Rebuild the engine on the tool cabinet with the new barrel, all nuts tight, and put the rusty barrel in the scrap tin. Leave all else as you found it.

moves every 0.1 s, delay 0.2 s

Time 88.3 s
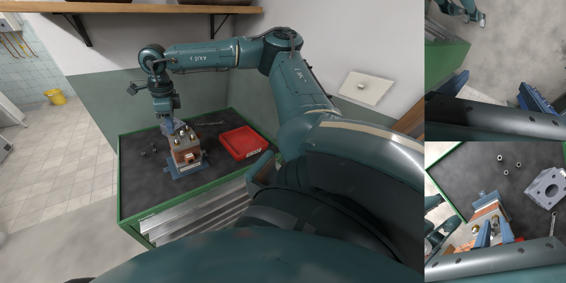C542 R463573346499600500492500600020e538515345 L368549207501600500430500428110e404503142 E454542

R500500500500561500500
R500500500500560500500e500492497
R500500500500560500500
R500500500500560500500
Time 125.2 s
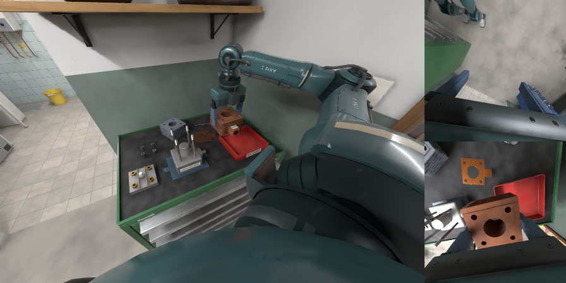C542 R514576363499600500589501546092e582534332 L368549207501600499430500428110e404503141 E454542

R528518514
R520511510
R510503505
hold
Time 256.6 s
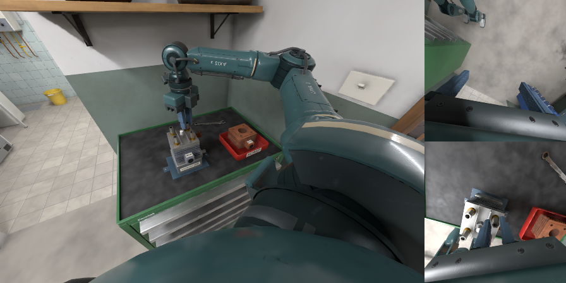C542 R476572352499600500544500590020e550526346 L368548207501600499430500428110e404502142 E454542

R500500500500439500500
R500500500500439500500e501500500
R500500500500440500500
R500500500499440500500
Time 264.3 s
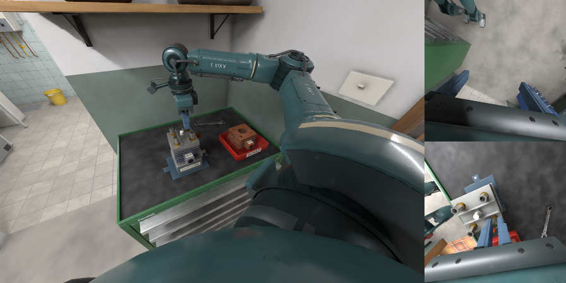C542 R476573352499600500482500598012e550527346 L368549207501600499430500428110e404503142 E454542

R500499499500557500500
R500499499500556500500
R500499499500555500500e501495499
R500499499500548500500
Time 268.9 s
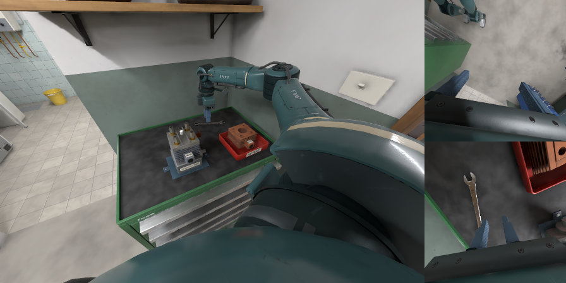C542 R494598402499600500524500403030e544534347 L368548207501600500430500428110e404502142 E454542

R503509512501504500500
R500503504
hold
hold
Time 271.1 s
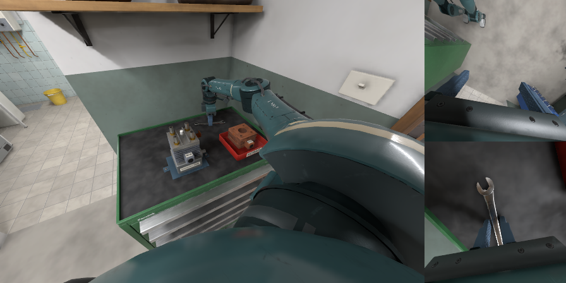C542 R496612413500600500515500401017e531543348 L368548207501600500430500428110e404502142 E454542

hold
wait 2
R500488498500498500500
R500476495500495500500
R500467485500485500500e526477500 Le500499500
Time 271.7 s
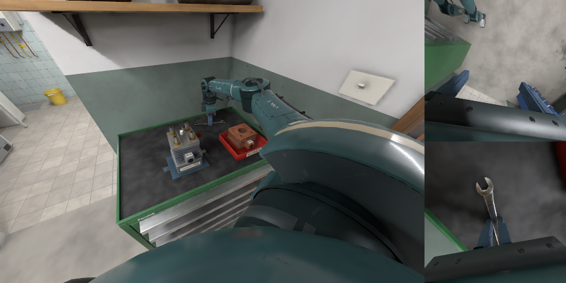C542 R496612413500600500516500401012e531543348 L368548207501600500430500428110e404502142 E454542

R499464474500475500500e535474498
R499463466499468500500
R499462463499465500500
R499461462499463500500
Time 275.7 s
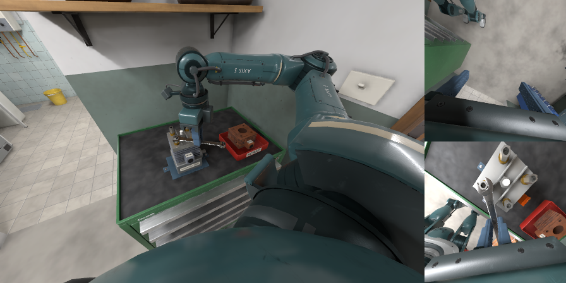C542 R488572330500600500523500597012e561526343 L368548207501600500430500428110e404502142 E454542

R494499484499523500500
R492499483499525500500
R490499484499525501500
R488499484499525501500
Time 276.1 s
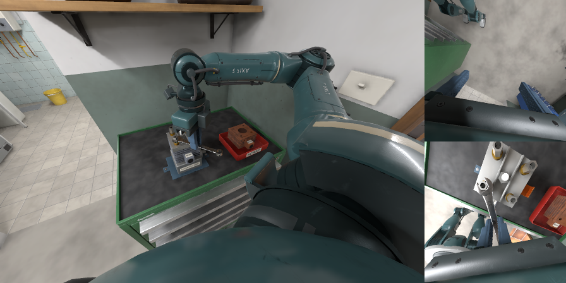C542 R486572325500600500548500588012e559524343 L368548207501600499430500428110e404502141 E454542

R486499485499525501500
R485499486499525501500
R483499487499525502500e484490501
R482499488499525502500
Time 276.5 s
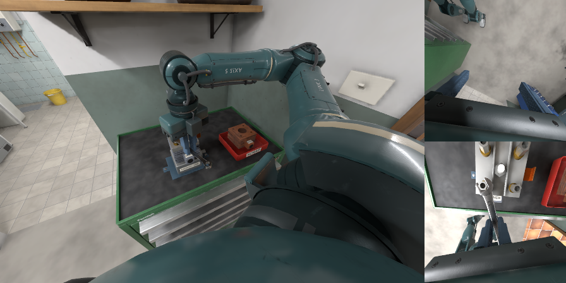C542 R482572320499600500575500566012e553522344 L368548207501600499430500428110e404502141 E454542

R482499490499522502500
R483499492499519502500
R483499494499518502500
R482499495499518503500
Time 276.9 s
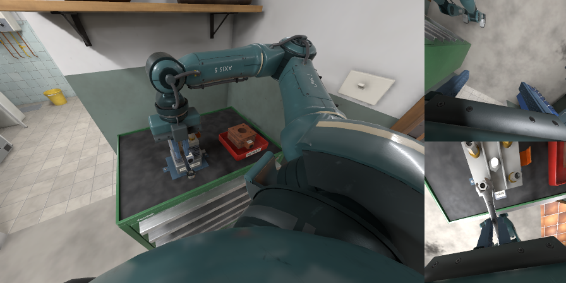C542 R476572316499600500592501538012e546519344 L368548207501600499430500428110e403502141 E454542

R481499496499518503500
R481499497499518503500
R480499498500518503500
R480499499500518503500
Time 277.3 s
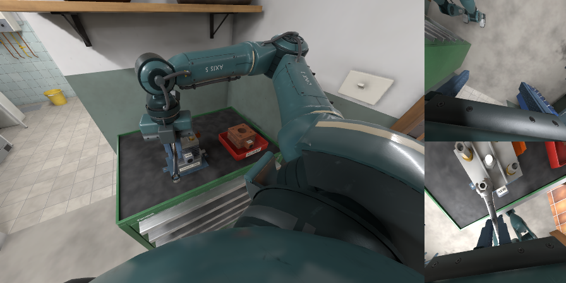C542 R472572315499600500599501515012e541517345 L368548207501600499430500428110e403502142 E454542

R484499500500512503500
hold
hold
R494499500500500502500
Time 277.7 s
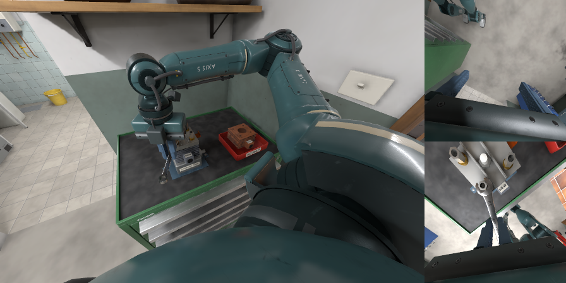C542 R469572315499600500600501497012e537516345 L368548207501600499430500428110e403502142 E454542

R497499499500498502500
R500499499500496501500
R503499498500495500500
R504499494500495500500
R504500492
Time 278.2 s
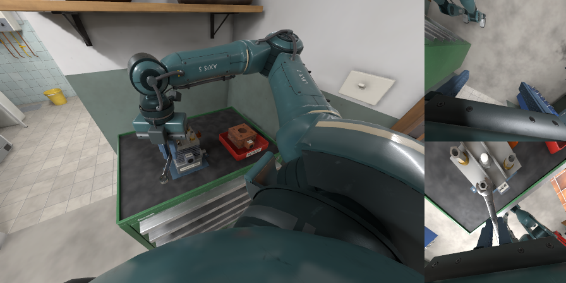C542 R470572314499600500600501499012e538517345 L368548207501600499430500428110e404502142 E454542

R502500494
hold
hold
hold
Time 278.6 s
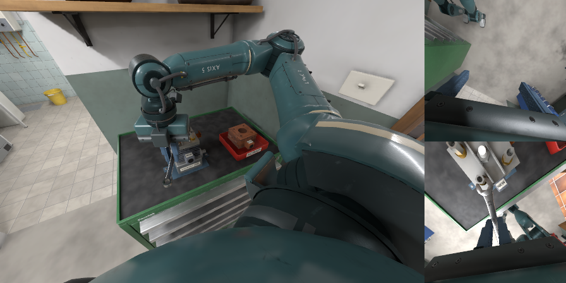C542 R471572312499600500600501503012e539517345 L368548207501600500430500428110e404502142 E454542

R502489495
R503480491e500487496
R504481492500498500500
R507488498500493500500
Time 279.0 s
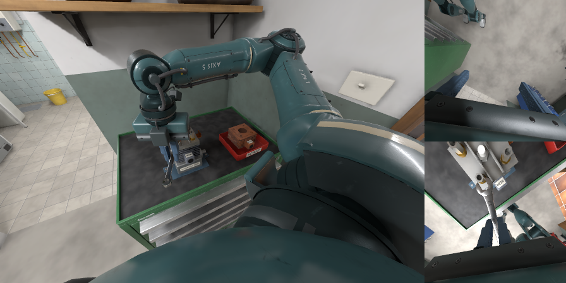C542 R472569311499600500600501503012e539516345 L368548207501600499430500428110e404502142 E454542

R514494508500480500500
R522498517500466500500
R529500523500456500500
R532500525500451500500
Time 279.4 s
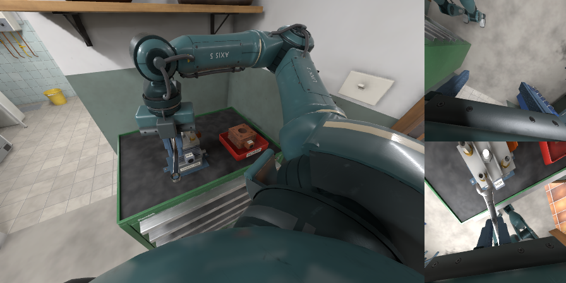C542 R476565312499600500597501525012e543514344 L368548207501600500430500428110e404502142 E454542

R529500524500453499500
R524502520501460499500e529511493
R514508513501474500500
R506513506500487500500
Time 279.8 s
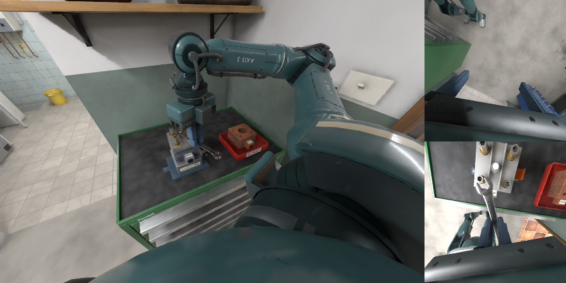C542 R489565322499600500560501580012e558523343 L368548207501600500430500428110e404502142 E454542

R501516502
R498516501500499500500
R498510500
hold
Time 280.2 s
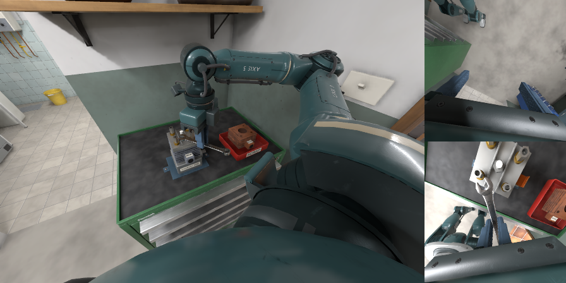C542 R491571325499600500545500589012e564526341 L368548207501600500430500428110e404502142 E454542

hold
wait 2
R497500501
R495500502
R493500502
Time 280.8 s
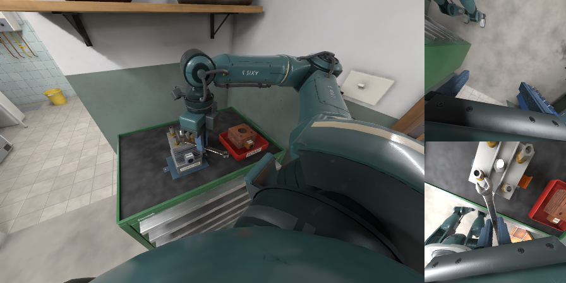C542 R491573324499600500545500589012e564527342 L368548207501600499430500428110e404502142 E454542

R492500501
R492499501
R493499501
R495500501
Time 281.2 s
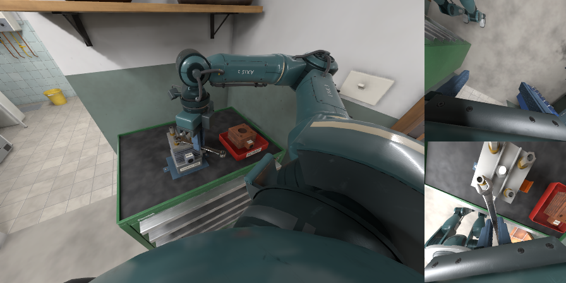C542 R488573325499600500545500589012e561526343 L368548207501600499430500428110e404502142 E454542

R498500500
hold
hold
hold
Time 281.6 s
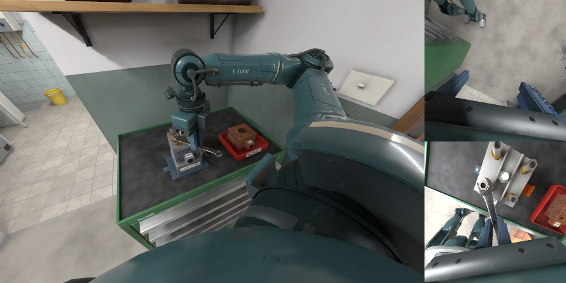C542 R486573326499600500545500589012e559525343 L368548207501600499430500428110e404502142 E454542

R496499494500510501500
R492499488500520501500
R489500485499523501500
R486500483498526501500
R484499483498528502500
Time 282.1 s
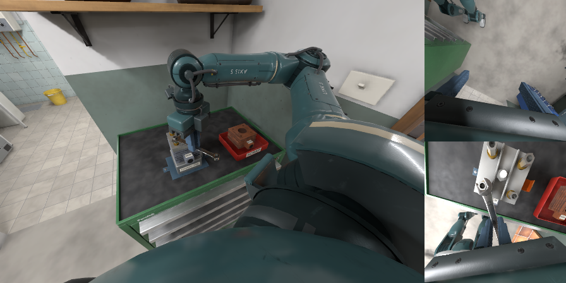C542 R484572323499600501558500581013e556525343 L368548207501600499430500428110e403502141 E454542

R482499484498528502500e484491502
R479499485498527503500e482489501
R478499487498526503500
R478499489498524503500
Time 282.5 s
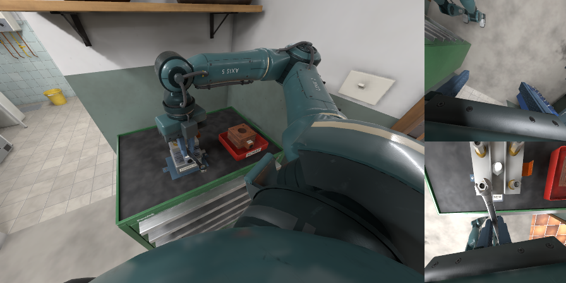C542 R479573318499600501585500552013e548521344 L368548207501600499430500428110e403502141 E454542

R478499491498521504500
R478499493498519504500
R477499494498519504500
R476499495498519505500
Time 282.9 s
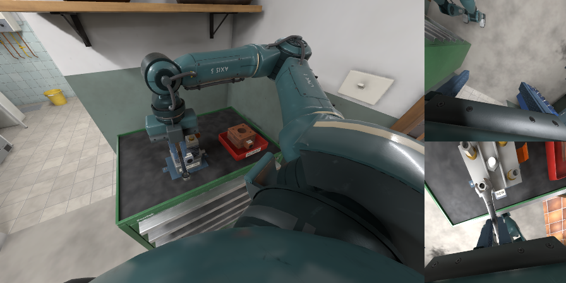C542 R475573316499600501595500530013e543519345 L368548207501600499430500428110e403502141 E454542

R476499497499519505500
R475499498499519505500
R475499500499519505500
R478499500499513505500
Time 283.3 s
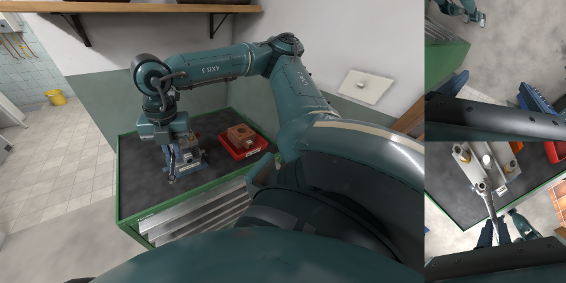C542 R470573315499600501600501508013e538518345 L368548207500600499430500428110e403502142 E454542

hold
hold
hold
R482499501500507506500
R481499502500509506500
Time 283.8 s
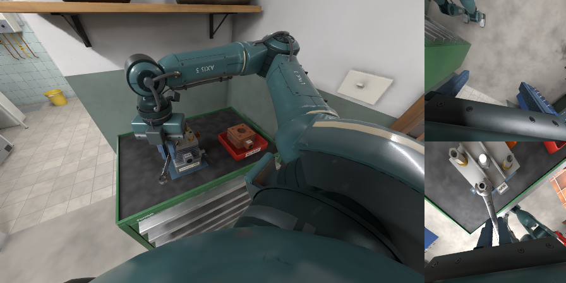C542 R468573315499600501600501497013e535517345 L368548207500600499430500428110e403502142 E454542

R480499502500510505500
R480499502500510505500
R480499503500509505500
R480499503500509505500
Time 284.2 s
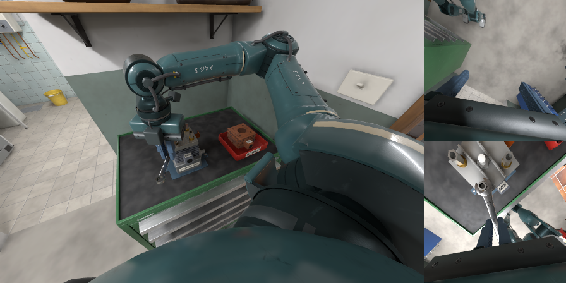C542 R467573315499600501600501491013e535517345 L368548207500600500430500428110e403502142 E454542

R480499504500510506500
R480499504500510506500
R480499505500510505500
R479499505500511505500
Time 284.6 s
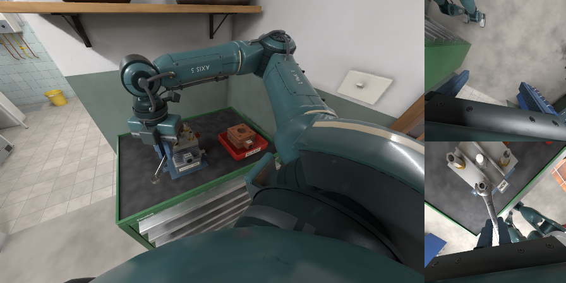C541 R466573315499600501599501483013e533517345 L368548207500600500430500428110e403502142 E454542

R496501501500499500500
hold
R495501501500501501500
hold
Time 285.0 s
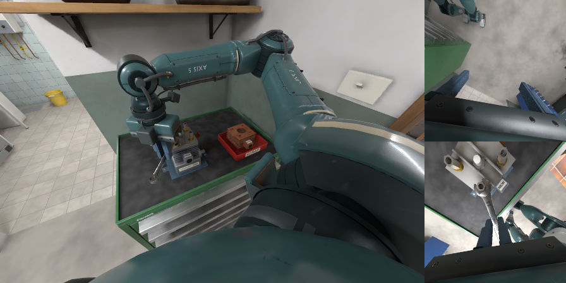C541 R466573315500600501598500482013e532517345 L368548207500600500430500428110e403502142 E454542

hold
R497499500499498502500
R501499498498494502500
R502499494499495502500
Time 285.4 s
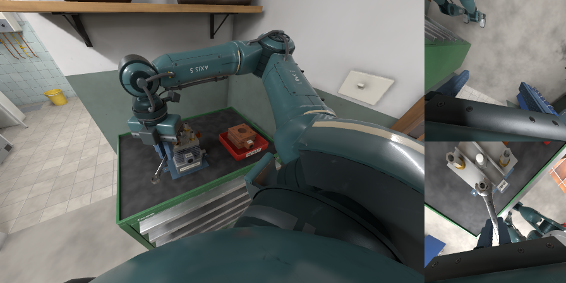C542 R466573315501600501599499483012e533517345 L368548207501600500430500428110e403502142 E454542

R502499491
R500499493
hold
hold
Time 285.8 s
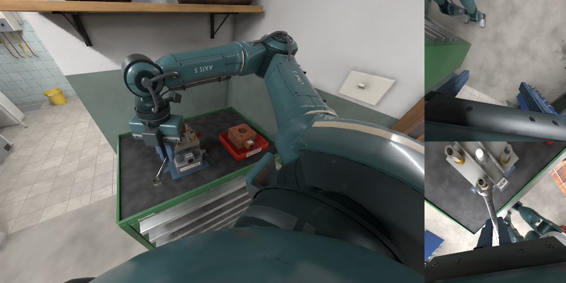C542 R468572313499600500599501488012e535517345 L368548207501600500430500428110e404502142 E454542

R500490496
R501481492
R501481492500496500500
R500487497500491500500
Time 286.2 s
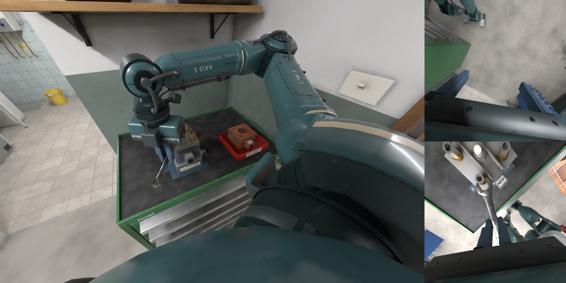C542 R468571311499600500599501488012e535516345 L368548207501600499430500428110e404502142 E454542

R497493507500478500500
R495498516500464500500
R495500521500454500500e503508502
R494500522500449500500e502507502
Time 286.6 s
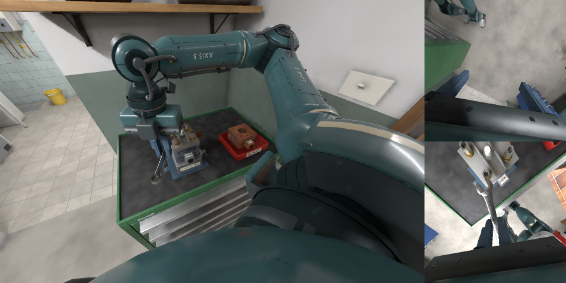C542 R468565311499600500600501505012e535515345 L368548207501600500430500428110e404502142 E454542

R494500523500447500500e501508502
R493501523500447500500e500510503
R493500523500447501500e500508502
R493500522500447501500
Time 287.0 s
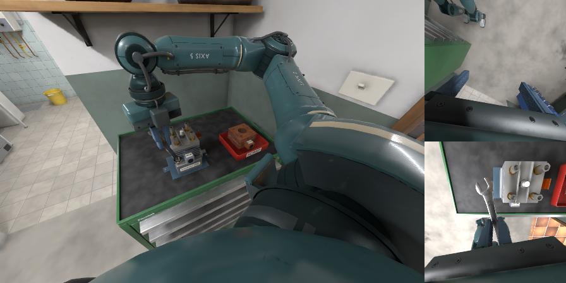C542 R465565320499600500571501570012e535518346 L368548207501600500430500428110e404502142 E454542

R494500522501447500500
R494500522501447500500
R493500522500447500500
R493500523500447500500e498504501
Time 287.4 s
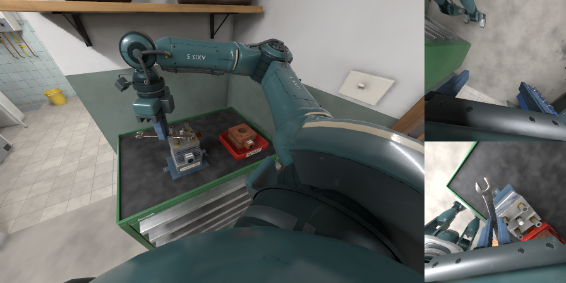C542 R462565330499600500501500600012e535522346 L368548207501600500430500428110e404502142 E454542

R494500523500447501500e496501500
R494500522500447501500
R493500522500446500500
R493500522501446500500
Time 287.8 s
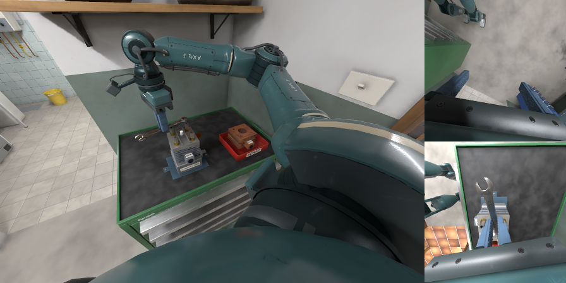C542 R460565340499600500430500571012e533524347 L368548207501600500430500428110e404502142 E454542

R493500522501447500500
R494499523500447500500
R494500523500447500500
R493500522500448501500e493498499
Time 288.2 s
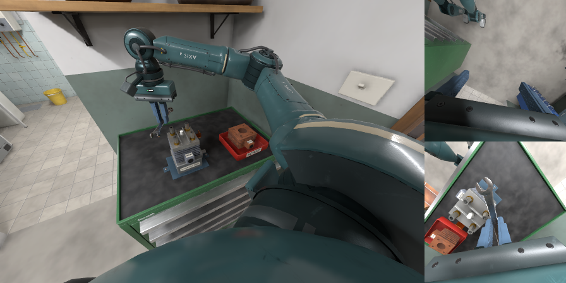C542 R457565349499600500400499500012e530526347 L368548207501600500430500428110e404502142 E454542

R494500521500450500500
R495501518500456500500
R497508511500470500500
R500514506501485500500
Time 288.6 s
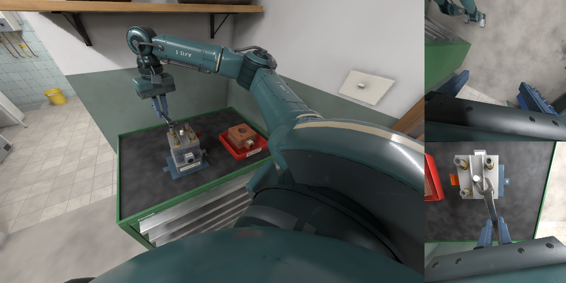C542 R454565359499600500428499431012e527526347 L368548207501600500430500428110e404502142 E454542

R502516502501494500500
R503516500
R501510500
hold
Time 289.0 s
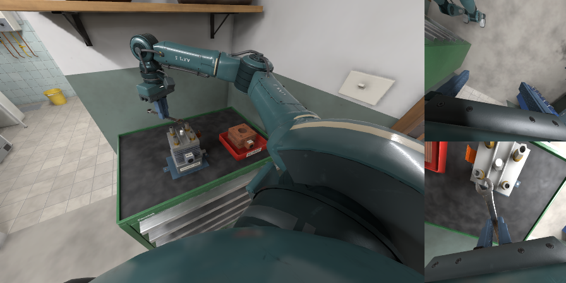C542 R454570362500600500451500413012e526529347 L368548207501600500430500428110e404502142 E454542

hold
hold
R503499498
R506498497
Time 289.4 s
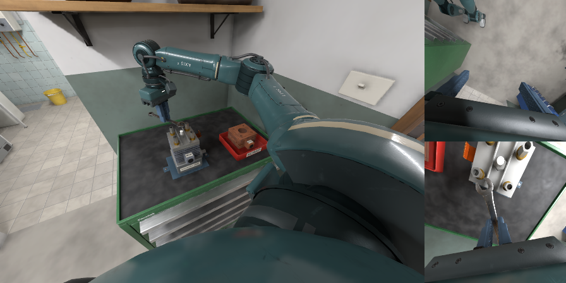C542 R454573362500600500451500413012e527530347 L368548207501600500430500428110e404502142 E454542

R508498498500500501500
R508499498
R510500498
R509500498
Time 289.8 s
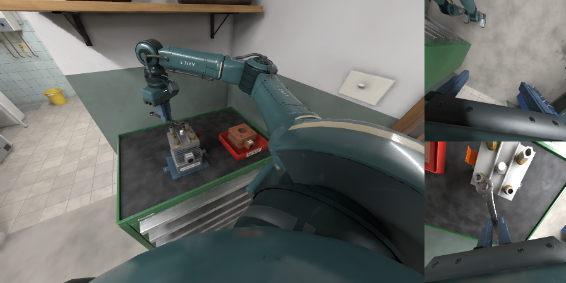C542 R456572362498600501451500413012e529530347 L368548207501600499430500428110e404502142 E454542

R505500499
hold
hold
hold
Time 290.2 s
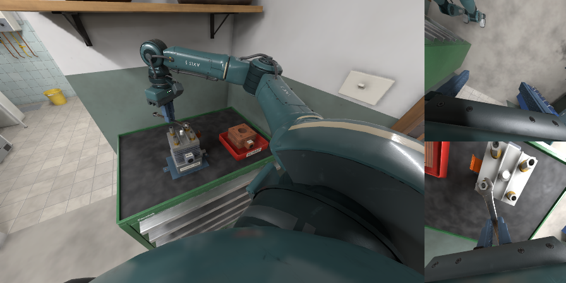C542 R459572361499600500451500413012e532530347 L368548207501600499430500428110e404502142 E454542

R504500506500510500500
R508500512500520499500
R511500513500524499500
R513499514501526499500
R515499513502527499500
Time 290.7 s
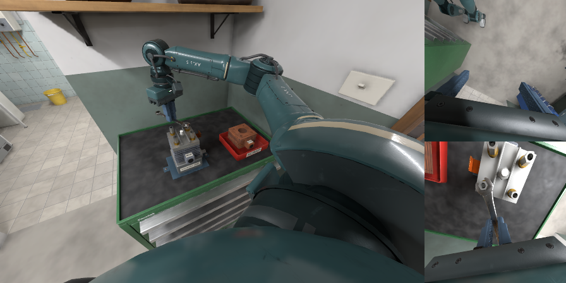C542 R460572363499600500440499420012e533530348 L368548207501600500430500428110e404502142 E454542

R516499512502527499500
R518499510501526499500
R519499509501526499500
R520499507501527499500
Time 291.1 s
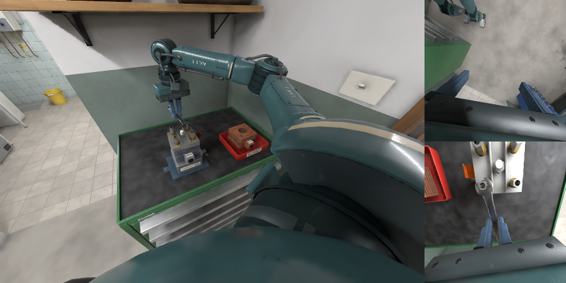C542 R465572368499600500416499446012e537531348 L368548207501600500430500428110e404502142 E454542

R522499506501527498500
R523499503500527498500
R523499501500527498500e516497498
R524499499500527498500
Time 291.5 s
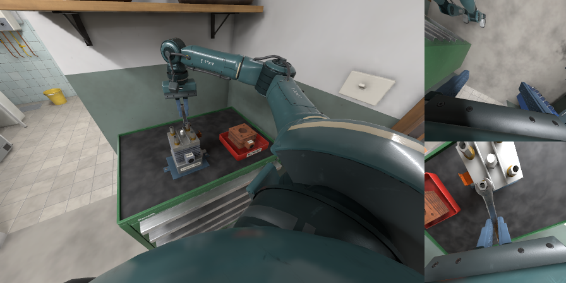C542 R472572370499600500402499480012e542531347 L368548207501600499430500428110e404502142 E454542

R524499497500527497500
R524499495499526497500
R524499492499526497500
R524499490499527497500
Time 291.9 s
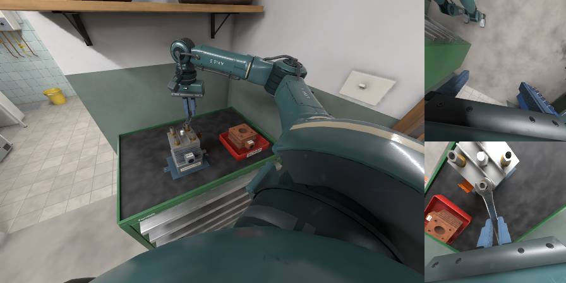C542 R479573371500600501402499520012e550531346 L368548207501600499430500428110e404502141 E454542

R523499488498527497500
R522499485498527497500
R521499483498527497500
R520499481497527497500
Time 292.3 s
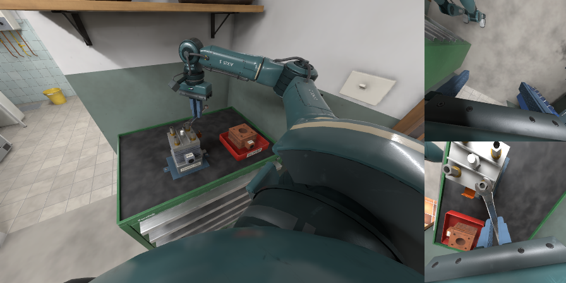C542 R485573368500600501413499550012e555532345 L368548207501600499430500428110e405502141 E454542

R518499479497526497500
R516499479496523498500
R513499479496521498500
R511499478496520498500
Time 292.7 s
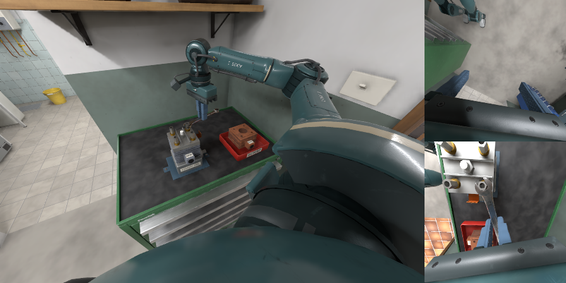C542 R490573364500600501436499577012e561532343 L368548206501600499430500428110e404502141 E454542

R510499477496519498500
R509499477495519498500
R507499476495519498500
R506499475495519499500e506497497
